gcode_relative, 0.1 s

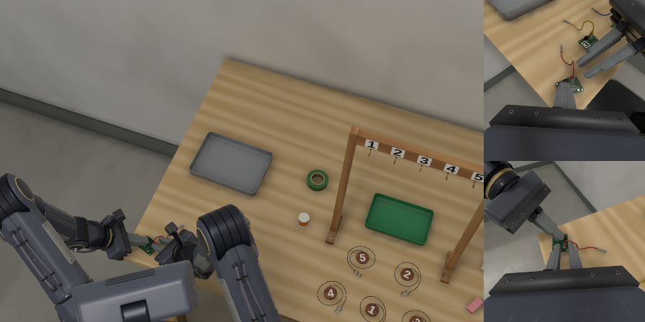R 382 221 805, 30 72 -63, 92 -39 -1, 15. L 389 276 781, 42 -54 -73, -80 -60 0, 0. Camera -290 -252 2486, 50 17 -85, 29 -96 -2

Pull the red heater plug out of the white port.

T1 G91 G1 X2.4 Y4.3 Z-4.0
T2 G91 G1 X0.0 Y0.0 Z0.0 A0.0 B0.0 C0.0 S0.3
